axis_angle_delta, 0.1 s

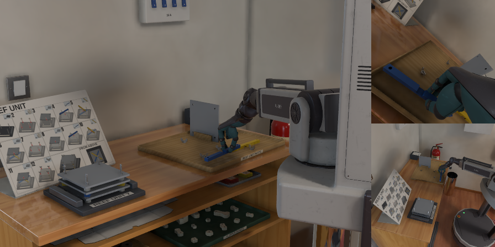R 502 -398 51, 0 0 -100, 96 -29 0, 11, tips 15 33 122, 24 59 122, 6 59 123, -8 29 68, -16 30 61. Base. Camera -170 1301 627, 43 -87 -25, -90 -44 -1

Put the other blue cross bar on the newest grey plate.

position: 1.5 1.8 4.3; rotation: -0.02 0.02 1.00 1.6; gripper: 0.0; thumb: 0.3 2.3 -1.0; index: -0.2 -1.0 -0.3; middle: 0.0 -1.0 -0.5; ring: 0.0 0.0 -0.2; little: 0.1 0.0 0.2
base: 0.0 0.0 0.0
